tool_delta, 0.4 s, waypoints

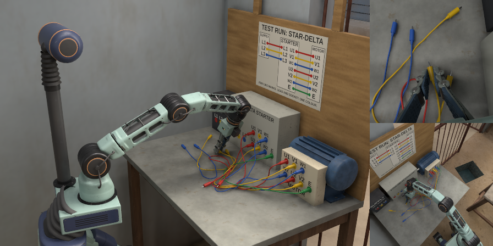R 150 920 1898, -30 90 32, 73 0 68, 12. Base. Camera 949, 0 38 92, 100 1 0

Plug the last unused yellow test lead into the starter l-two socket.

R528508446489495523488 B500500500
